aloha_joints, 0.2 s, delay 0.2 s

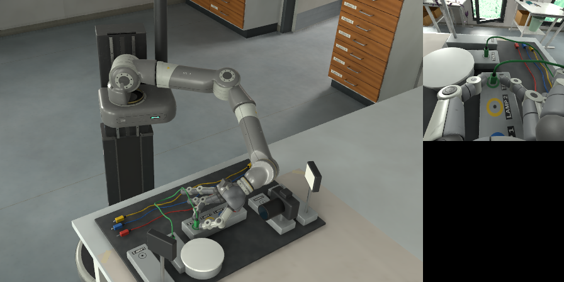R joints -76 89 -66 77 -140 -82 36, 605 177 76, 19 -85 -49, -97 -25 5, 25, tips 0 -25 175, 30 122 159, 0 23 178, -30 118 163. Torso joints 889. Base. Camera 1839 -154 1285, -79 23 -57, 25 97 4
[-1.326, 1.558, -1.147, 1.335, -2.437, -1.427, 0.632, 0.17, 0.000, -0.025, 0.175, 0.030, 0.122, 0.159, 0.000, 0.023, 0.178, -0.030, 0.118, 0.163, 0.889, 0.000, 0.000, 0.000]

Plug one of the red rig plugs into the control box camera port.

[-1.346, 1.512, -1.173, 1.350, -2.442, -1.465, 0.621, 0.17, 0.000, -0.026, 0.175, 0.030, 0.125, 0.157, 0.000, 0.024, 0.178, -0.030, 0.125, 0.157, 0.889, 0.000, 0.000, 0.000]
